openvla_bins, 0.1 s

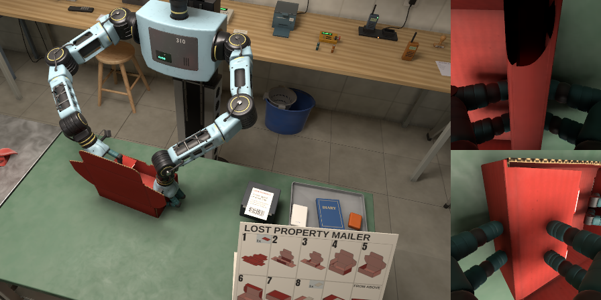R -409 76 1255, 43 74 52, 82 -8 -56, 41, tips 19 -29 119, 19 28 119, -19 28 119, -19 -28 120. L -213 190 1258, -8 66 74, 93 32 -18, 4, tips 19 12 106, 19 -8 104, -19 -8 104, -19 11 107. Base. Camera 1882, 5 -67 -74

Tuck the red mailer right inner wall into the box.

128 129 129 128 124 131 26 128 125 129 128 132 132 128 133 132 128 124 131 128 128 128 128 128 128 0 128 128 128 128 128 128 128 128 128 128 128 128 128 128 128
